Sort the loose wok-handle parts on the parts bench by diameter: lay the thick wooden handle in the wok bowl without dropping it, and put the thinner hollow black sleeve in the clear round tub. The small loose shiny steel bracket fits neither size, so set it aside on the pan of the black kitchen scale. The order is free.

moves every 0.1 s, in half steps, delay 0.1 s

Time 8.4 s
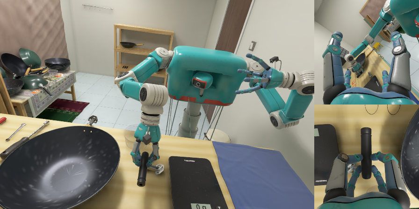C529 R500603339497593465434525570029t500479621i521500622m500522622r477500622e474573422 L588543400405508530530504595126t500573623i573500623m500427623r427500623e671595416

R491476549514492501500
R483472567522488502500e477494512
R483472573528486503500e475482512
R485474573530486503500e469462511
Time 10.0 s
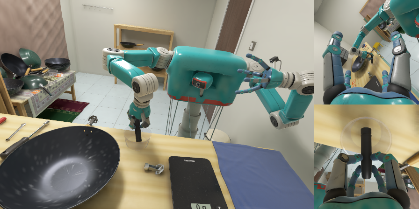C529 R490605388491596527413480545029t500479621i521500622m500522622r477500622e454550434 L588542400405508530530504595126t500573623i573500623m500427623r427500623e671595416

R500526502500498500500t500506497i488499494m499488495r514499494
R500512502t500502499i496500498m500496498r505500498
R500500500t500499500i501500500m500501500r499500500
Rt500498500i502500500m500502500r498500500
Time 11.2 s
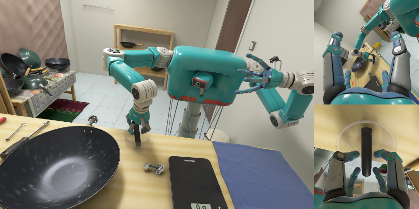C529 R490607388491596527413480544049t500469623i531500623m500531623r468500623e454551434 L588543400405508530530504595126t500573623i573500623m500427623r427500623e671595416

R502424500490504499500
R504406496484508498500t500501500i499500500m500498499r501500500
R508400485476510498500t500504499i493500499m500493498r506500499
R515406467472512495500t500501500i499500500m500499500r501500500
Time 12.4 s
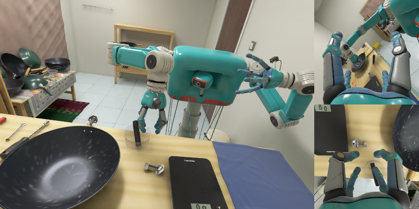C529 R504588356498595470429520567047t500469623i530500623m500530623r469500623e461545428 L589543400405508530530504595126t500573623i573500623m500427623r427500623e671595416

R505578490478508496500
R502562500484506498500
R502536504
R500512502496502500500
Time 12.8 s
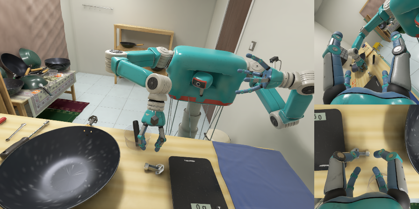C529 R505601354497591459433529568047t500469623i530500623m500530623r469500623e458552430 L588542400405508530530504595126t500573623i573500623m500427623r427500623e671595416

R500500502
hold
hold
R500500502
R500518498
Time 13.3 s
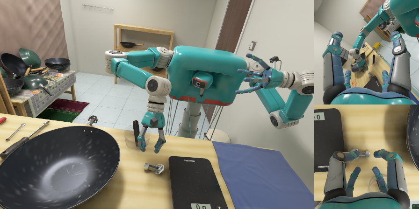C529 R505602354497591458433530568047t500469623i530500623m500530623r469500623e458553430 L588542400405508530530504595126t500573623i573500623m500427623r427500623e671595416

R501538492
R499550490500502500500
R499552490
R501546492e511518491
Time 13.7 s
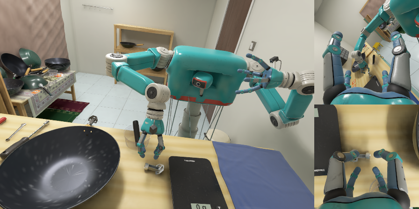C529 R505611352497591458434530569047t500469623i530500623m500530623r469500623e459558429 L588543400405508530530504595126t500573623i573500623m500427623r427500623e671595416

R501538494
R499528494
R498522498t500503500i496500500m500496500r505500500
R500512500t500511500i489500500m500488500r512500500
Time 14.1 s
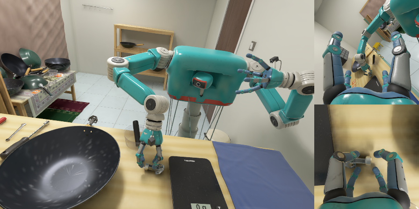C529 R505619350497591458434530569047t500469623i530500623m500530623r469500623e461561428 L588542400405508530530504595126t500573623i573500623m500427623r427500623e671595416

Ri489500500m500488500r512500500
R500500502t500511500i488500500m500487500r513500500
Rt500511500i488500500m500488499r512500499
R500500502t500507500i495500500m500496499r506500499
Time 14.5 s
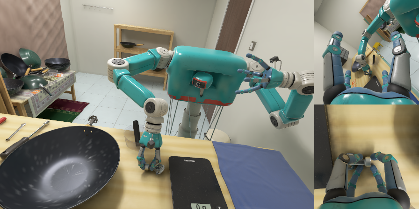C529 R505620350497591458434530569023t500481623i518500623m500518624r482500624e461561428 L588542400405508530530504595126t500573623i573500623m500427623r427500623e671595416

Rt500502499i499500499m500497498r502500499
R500502500t500507496i492500495m500489495r509500495
R500502500t500512493i484500491m500482491r516500491
R500502502t500516491i481500489m500479488r519500489
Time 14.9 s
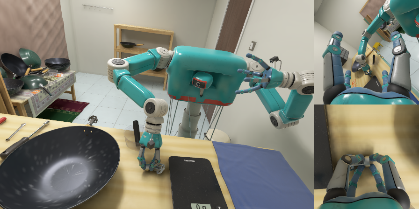C529 R504621350497591458434530569021t500482624i516500623m500516623r486500623e461561428 L588542400405508530530504595126t500573623i573500623m500427623r427500623e671595416

Ri482500491m500481490r517500491
R502500502t500515492m500484492r515500492
Rm500485492
R500500502i482499490m500486492r513499493
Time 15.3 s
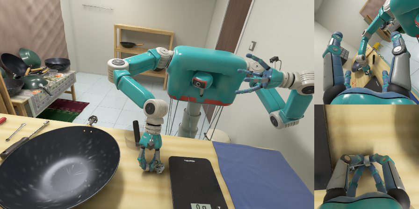C529 R505621350497591458434530569017t500482623i515500622m500512622r489500621e461562428 L588542400405508530530504595126t500573623i573500623m500427623r427500623e671595416

hold
Ri482499490m501486492r513499493
R500498502i482498490m501487493r513498493
R500488502t500516492i482498490m501487493r513498493
R500474500i482498490m501487493r513498493
R502454500i482498490m501486493r513498493
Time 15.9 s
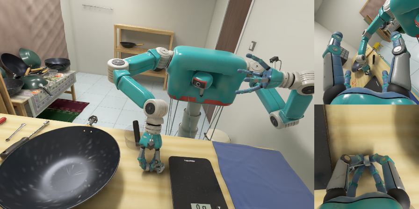C529 R505620350497591458434530569017t500482623i515500622m500512622r489500622e461561428 L588543400405508530530504595126t500573623i573500623m500427623r427500623e671595416

R506444501i482497490m501486493r513497493
R512446497i482497490m502486492r513497493
R519454496i482497490m502486492r512497493
R514472497t500516491i482497490m502486492r512496493
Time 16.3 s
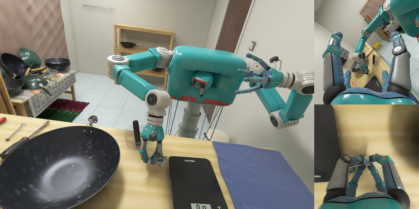C529 R506610349497591458434530569017t500482623i515500622m500512622r489500622e462556427 L588542400405508530530504595126t500573623i573500623m500427623r427500623e671595416

Ri482496490m502487493r512496494
Ri482496490m502487493r512496494
Ri482496490m502487493r512496494
R504496500i482496490m502487493r512496494
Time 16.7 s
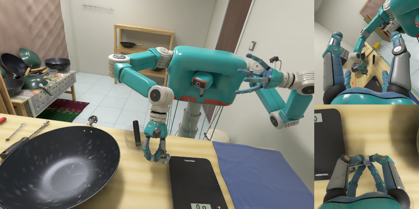C529 R507608349497591458434530569017t500482623i515500622m500512622r489500622e462555426 L588542400405508530530504595126t500573623i573500623m500427623r427500623e671595416

R522492496i481496489m502487493r512496494
R545488492i481496489m502487493r512495494
R568490487i481496489m502488493r511495494
R582494484i481495489m502488493r511495494
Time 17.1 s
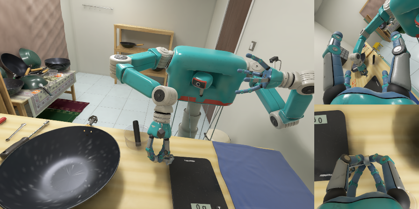C529 R514607348497591458434530569017t500482623i515500622m500512622r489500622e468556422 L588542400405508530530504595126t500573623i573500623m500427623r427500623e671595416

R584498484t500517491i481495489m503488493r511495494
R582502486i481495489m503488494r511495494
R572510487i481495489m503488494r511495494
R557518490i481495489m503488494r511495494
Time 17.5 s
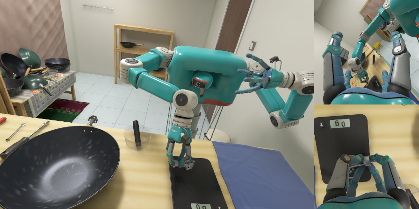C529 R532608344497591459434529569017t500482623i515500622m500512622r489500622e482557415 L588542400405508530530504595126t500573623i573500623m500427623r427500623e671595416

R541526494i481495489m503488494r511495494
R524530496498500500500i481495489m503488494r511494495
R510528499i481495489m503489494r510494495
R504522502t500513494i485498492m502491496r508497496
